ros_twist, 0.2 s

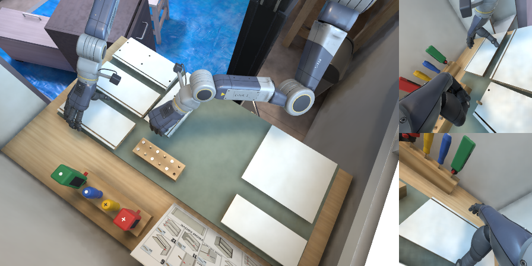R 636 -282 82, 4 5 -100, 100 0 4, 96, tips 15 -26 115, 21 121 114, 4 122 115, -12 122 112, -29 118 91. L 543 -58 108, 7 -6 -100, -85 52 -9, 0, tips 22 -44 81, 17 -48 125, 6 -43 74, -10 -40 66, -22 -38 60. Base. Camera 749 179 840, -33 -14 -93, -56 83 7

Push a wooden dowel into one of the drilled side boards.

right_twist: {linear: {x: 0.000, y: 0.000, z: 0.000}, angular: {x: 0.00, y: 0.00, z: 0.00}}
right_gripper: {position: 0.096}
right_thumb: {thumb_x: 0.000, thumb_y: 0.000, thumb_z: 0.000}
right_index: {index_x: 0.000, index_y: 0.000, index_z: 0.000}
right_middle: {middle_x: 0.000, middle_y: 0.000, middle_z: 0.000}
right_ring: {ring_x: 0.000, ring_y: 0.000, ring_z: 0.000}
right_little: {little_x: 0.000, little_y: 0.000, little_z: 0.000}
left_twist: {linear: {x: -0.016, y: -0.007, z: -0.025}, angular: {x: -0.29, y: -0.54, z: -0.08}}
left_gripper: {position: 0.000}
left_thumb: {thumb_x: -0.007, thumb_y: -0.002, thumb_z: -0.005}
left_index: {index_x: 0.000, index_y: 0.000, index_z: 0.000}
left_middle: {middle_x: 0.000, middle_y: 0.000, middle_z: 0.000}
left_ring: {ring_x: 0.000, ring_y: 0.000, ring_z: 0.000}
left_little: {little_x: 0.000, little_y: 0.000, little_z: 0.000}
cmd_vel: {linear: {x: 0.000, y: 0.000}, angular: {z: 0.00}}
